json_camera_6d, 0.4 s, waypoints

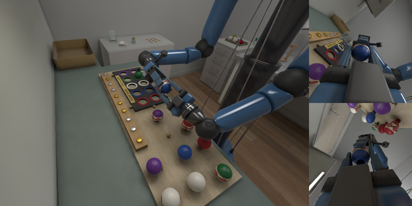R 39 -67 573, 38 70 -61, 57 34 74, 54. L 42 -62 571, -60 -67 44, 66 -72 -19, 53. Base. Camera 511, 7 -75 -66
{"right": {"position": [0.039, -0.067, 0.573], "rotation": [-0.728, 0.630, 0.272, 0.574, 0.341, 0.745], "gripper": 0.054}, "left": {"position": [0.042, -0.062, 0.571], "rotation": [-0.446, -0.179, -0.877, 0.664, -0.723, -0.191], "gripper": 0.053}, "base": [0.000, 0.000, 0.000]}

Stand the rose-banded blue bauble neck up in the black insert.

{"right": {"position": [0.040, -0.068, 0.573], "rotation": [-0.728, 0.629, 0.272, 0.573, 0.340, 0.746], "gripper": 0.047}, "left": {"position": [0.043, -0.063, 0.570], "rotation": [-0.445, -0.178, -0.877, 0.665, -0.723, -0.190], "gripper": 0.075}, "base": [0.000, 0.000, 0.000]}
